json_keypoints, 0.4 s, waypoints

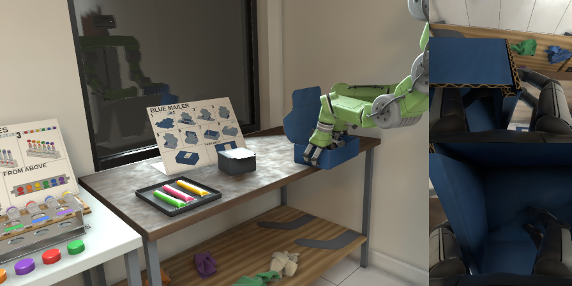R 563 -183 16, 4 2 -100, -7 100 2, 85, tips 18 -50 146, 18 51 146, -18 50 147, -18 -50 147. L 530 25 11, 25 2 -97, -6 100 1, 21, tips 18 15 127, 18 -22 134, -18 -19 127, -18 14 127. Base. Camera -193 1085 426, 77 -59 -24, -62 -78 -7
{"right": {"points": [558.4, -185.4, 136.0, 566.1, -235.0, 15.0, 559.3, -130.1, 17.2], "thumb": [18.0, -50.5, 146.1], "index": [18.4, 50.7, 145.7], "middle": [-18.4, 50.2, 146.9], "ring": [-18.4, -49.8, 146.6]}, "left": {"points": [499.6, 23.0, 127.3, 528.6, 45.7, 11.3, 531.0, 4.9, 11.0], "thumb": [18.2, 15.3, 126.7], "index": [18.4, -21.5, 133.6], "middle": [-18.4, -19.1, 126.9], "ring": [-18.4, 14.3, 127.0]}, "base": [0.0, 0.0, 0.000]}

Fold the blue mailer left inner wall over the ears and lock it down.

{"right": {"points": [551.5, -180.0, 117.5, 558.9, -228.5, -0.9, 553.0, -139.0, -3.9], "thumb": [18.0, -50.4, 146.2], "index": [18.4, 42.6, 149.7], "middle": [-18.4, 49.5, 146.7], "ring": [-18.4, -49.5, 146.6]}, "left": {"points": [500.1, 26.3, 127.6, 529.9, 38.3, 11.5, 531.1, 17.3, 11.6], "thumb": [18.2, 12.5, 125.2], "index": [18.4, -12.0, 129.6], "middle": [-18.4, -7.6, 121.9], "ring": [-18.4, 2.5, 120.8]}, "base": [0.0, 0.1, 0.001]}
